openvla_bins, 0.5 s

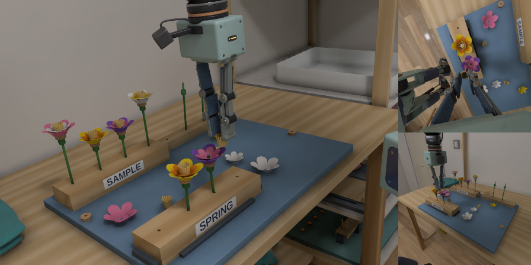R 37 -12 705, 13 92 38, -66 -21 72, 20. Base. Camera 470, -10 -91 -40

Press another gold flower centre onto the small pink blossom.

112 133 123 125 113 121 33 128 128 128
